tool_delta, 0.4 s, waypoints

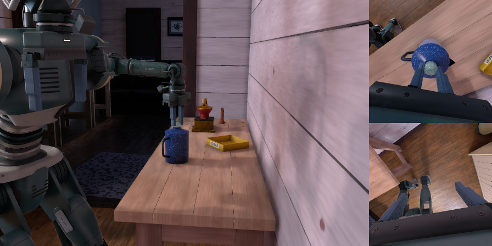R -232 96 657, 0 100 0, -37 0 -93, 110. L -27 296 1412, 1 100 -1, 77 0 64, 27. Base. Camera 460, 0 21 98, 100 -1 0

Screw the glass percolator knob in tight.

R501498500500500500500 L500502502500500486473 B500500500
